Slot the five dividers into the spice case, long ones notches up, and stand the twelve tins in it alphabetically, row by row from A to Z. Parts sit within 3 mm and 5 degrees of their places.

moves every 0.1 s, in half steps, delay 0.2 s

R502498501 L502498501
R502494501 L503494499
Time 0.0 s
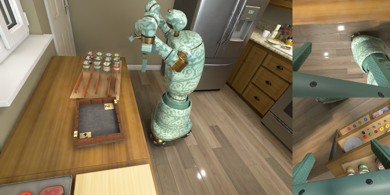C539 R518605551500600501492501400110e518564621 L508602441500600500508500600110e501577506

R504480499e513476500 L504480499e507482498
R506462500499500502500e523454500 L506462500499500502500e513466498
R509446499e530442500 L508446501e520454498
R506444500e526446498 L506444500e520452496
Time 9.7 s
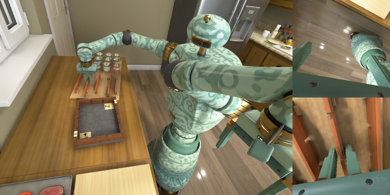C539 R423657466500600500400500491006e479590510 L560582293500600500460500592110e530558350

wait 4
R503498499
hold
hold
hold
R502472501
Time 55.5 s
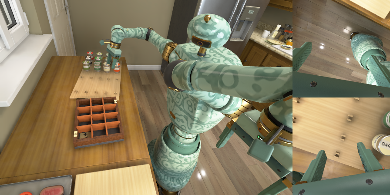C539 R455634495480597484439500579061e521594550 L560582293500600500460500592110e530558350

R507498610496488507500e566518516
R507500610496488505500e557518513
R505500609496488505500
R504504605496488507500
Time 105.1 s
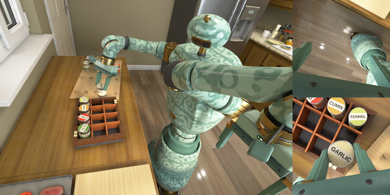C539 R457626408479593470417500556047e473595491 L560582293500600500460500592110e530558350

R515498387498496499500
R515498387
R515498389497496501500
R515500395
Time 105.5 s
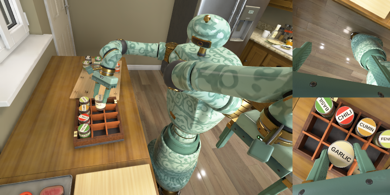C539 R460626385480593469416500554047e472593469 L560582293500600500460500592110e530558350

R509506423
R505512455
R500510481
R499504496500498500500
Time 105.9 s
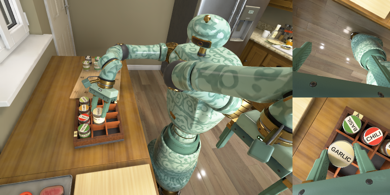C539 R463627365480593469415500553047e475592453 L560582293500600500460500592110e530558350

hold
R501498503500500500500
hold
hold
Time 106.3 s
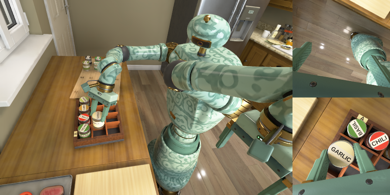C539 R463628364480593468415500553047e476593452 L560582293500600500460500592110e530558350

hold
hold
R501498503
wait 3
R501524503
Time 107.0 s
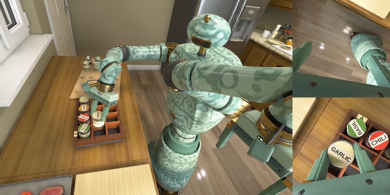C539 R463628364480593468415500553047e476593453 L560582293500600500460500592110e530558350

R501550503
R501566503
R499564502
R501554503
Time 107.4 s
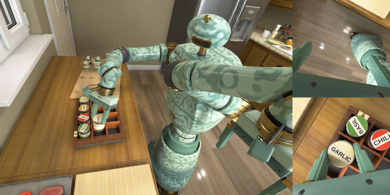C539 R463636365480593468415500553047e475598453 L560582293500600500460500592110e530558350

R502538501
R500522500
R502512501
hold
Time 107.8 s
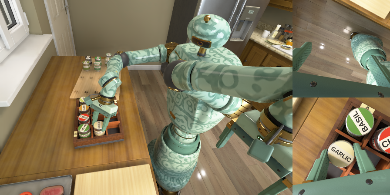C539 R463645365480593468415500553047e476603454 L560582293500600500460500592110e530558350

R502504501500500500511
hold
hold
hold
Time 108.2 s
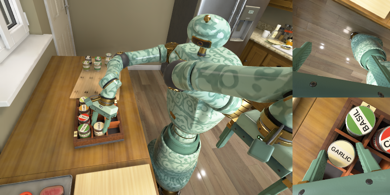C539 R463646365480593468415500553058e476604454 L560582293500600500460500592110e530558350

hold
hold
R500474500
R498448506e497476501
R489434532
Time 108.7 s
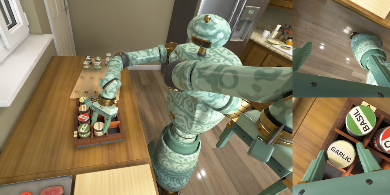C539 R463645365480593468415500553058e476603454 L560582293500600500460500592110e530558350

R479442562500502500500
R465462590500504500500
R460486605
R458498610500504500500
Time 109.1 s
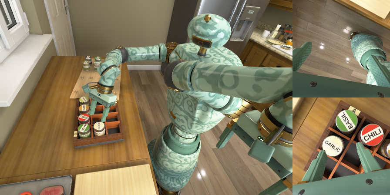C539 R459633376480593468416500554058e473598464 L560582293500600501460500592110e530558350

R460500613
R460500613503504499500
R460502613503504499503
R458502612
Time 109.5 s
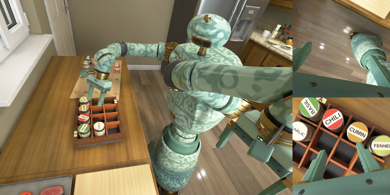C539 R450633398479592468417500556058e472598486 L560582293500600501460500592110e530558350

R458500612501504498500
R458500610500504500500
R460500611502504501500
R460500611502504501500
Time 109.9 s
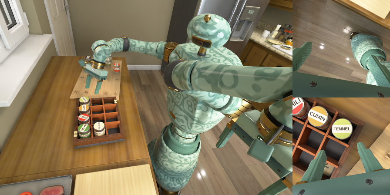C539 R441633421478592469418500558061e477598505 L560582293500600501460500592110e530558350

R458498610500504500500
R458500612500504500500
R460500613501504498500
R460498611502504501500
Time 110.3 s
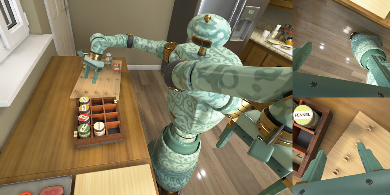C539 R432633444477592469420500560061e484597520 L560582293500600501460500592110e530558350

R459498609502504501500
R458500610500504500500
R460500613500504500500
R460500613502504501500
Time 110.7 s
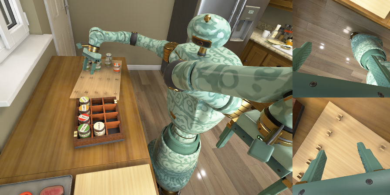C539 R423633467477593470421500562061e491596528 L560582293500600501460500592110e530558350

R460498611502504501500
R461500609500504500500
R461502609500506500500
R460510607
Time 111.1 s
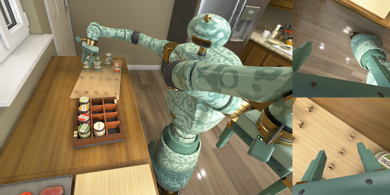C539 R414633490476593470423501564061e494595532 L560582293500600500460500592110e530558350

R465518598502504501500
R476528566
R487530533
R494520511
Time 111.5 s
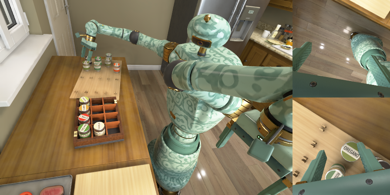C539 R407637509476593471424501566061e492595530 L560582293500600500460500592110e530558350

hold
R500500500
hold
R500502500
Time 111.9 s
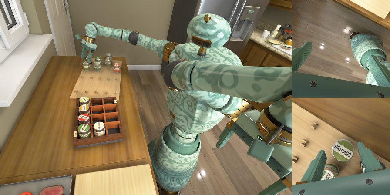C539 R406640511476593471425500566061e491596529 L560582293500600500460500592110e530558350

R500514500
R500526500
R500532500
R500532500
R502524501
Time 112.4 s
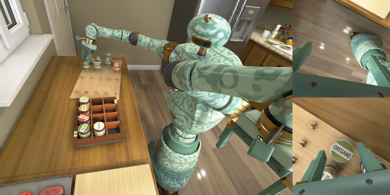C539 R406644511476593472425500566061e491598529 L560582293500600500460500592110e530558350

R502516501500500500460
R502506501500500500460
R500500500500500500460
R500498500500500500490
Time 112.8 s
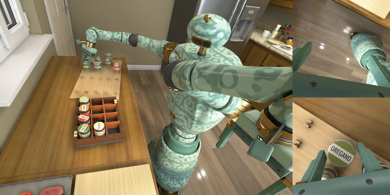C539 R405648511476593471425500566047e491599529 L560582293500600500460500592110e530558350

R502498501502500501490
R502498501502500501490
hold
hold
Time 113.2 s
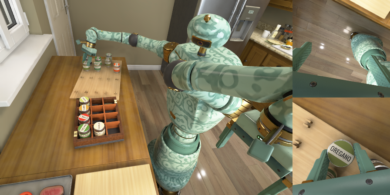C539 R406648511475593472425500566047e492599529 L560582293500600500460500592110e530558350

hold
R500474500
R501446496
R508418484
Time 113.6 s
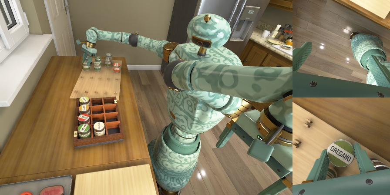C539 R405647511475593472425500566047e491599529 L560582293500600500460500592110e530558350

R516406465498498499500
R526416437
R534442412500496500500
R541468398500494500500
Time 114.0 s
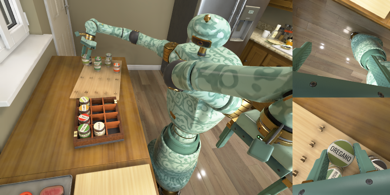C539 R408630504476593472424500565047e492593530 L560582293500600500460500592110e530558350

R544482390498494499500
R544492388498494499500
R544498388498494499500
R544500388498494499500
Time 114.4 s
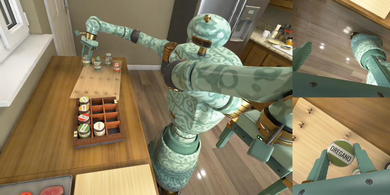C539 R417625482476593471422499563047e492593530 L560582293500600500460500592110e530558350

R544500388498494499500
R545498386498494499500
R547498387498494499500
R546498389500494500500
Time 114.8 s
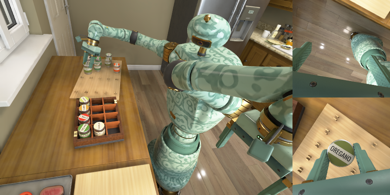C539 R426625459477593470420500560047e488595525 L560582293500600500460500592110e530558350

R546500391500492500500
R544498390
R544498388498494499500
R544498390498494499500
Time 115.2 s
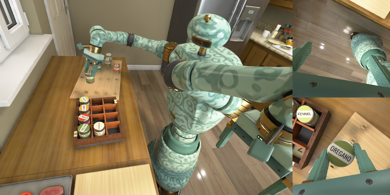C539 R436625436479593469417500556047e481596514 L560582293500600500460500592110e530558350

R546498391500494500500
R546498391500494500500
R544498390500494500500
R544498390498494499500
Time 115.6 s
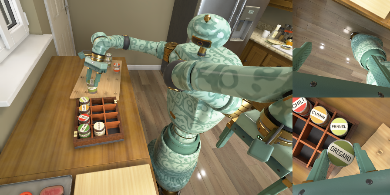C539 R445625414480593469415500553047e474595498 L560582293500600500460500592110e530558350

R545498393497494501500
R544498395499494502500
R540500402499494502500
R530506426
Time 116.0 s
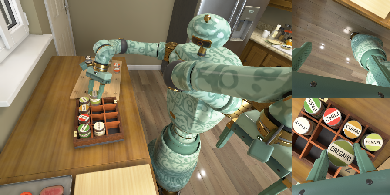C539 R454625391482593468413500549047e472594478 L560582293500600500460500592110e530558350

R519512456
R508508482
hold
hold
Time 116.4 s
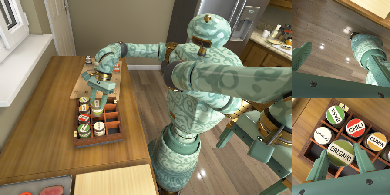C539 R458627380482593467412500548047e472595468 L560582293500600500460500592110e530558350

hold
R501524503
R501552503
R501568503
R501570503
